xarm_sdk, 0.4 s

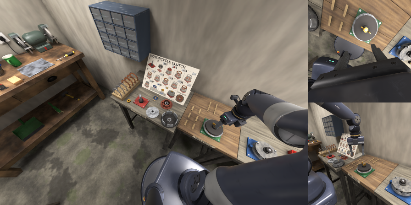R 398 -10 185, 0 0 -100, 70 -71 0, 70. Base. Camera 2 192 715, 49 31 -81, 53 -85 0
arm.set_servo_cartesian([397.9, -9.7, 185.1, -179.8, -0.1, 44.6])
arm.set_gripper_position(542)
base.move(0.0, 0.0, 0.0)

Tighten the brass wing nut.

arm.set_servo_cartesian([393.4, -9.9, 184.6, -179.6, 0.1, 44.7])
base.move(-0.1, -0.2, 0.0)
